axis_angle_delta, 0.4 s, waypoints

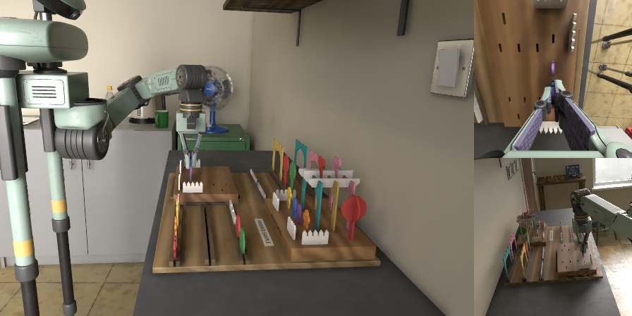R 518 35 86, 0 0 -100, -100 1 0, 3. Base. Camera 501 -1075 386, 13 96 -25, 99 -13 3

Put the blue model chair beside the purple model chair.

position: 0.0 0.0 -0.7; rotation: 0.45 -0.86 0.22 0.1; gripper: 0.0
base: 0.0 0.0 0.0
